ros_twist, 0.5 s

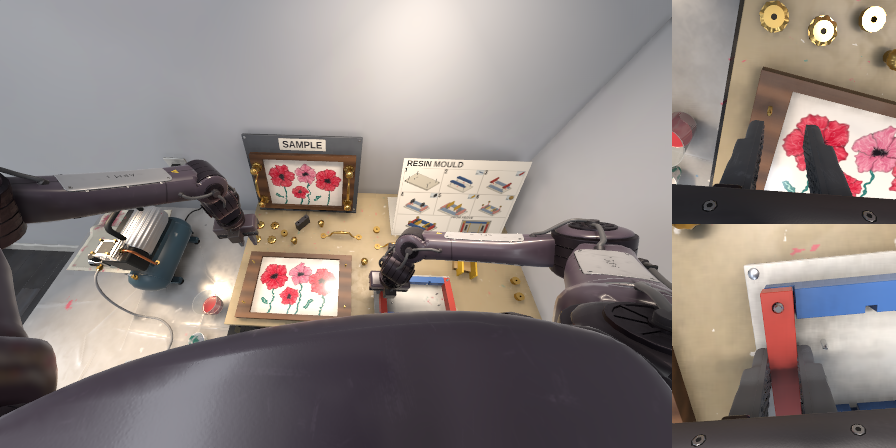R 298 -187 45, 0 0 -100, -17 -99 0, 19. L 482 230 144, 0 0 -100, 0 -100 0, 30. Base. Camera 124 -9 791, 51 -7 -86, -13 -99 0

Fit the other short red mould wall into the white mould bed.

right_twist: {linear: {x: -0.001, y: 0.001, z: -0.014}, angular: {x: 0.00, y: 0.00, z: 0.00}}
right_gripper: {position: 0.034}
left_twist: {linear: {x: 0.000, y: 0.000, z: 0.000}, angular: {x: 0.00, y: 0.00, z: 0.00}}
left_gripper: {position: 0.030}
cmd_vel: {linear: {x: 0.000, y: 0.000}, angular: {z: 0.000}}
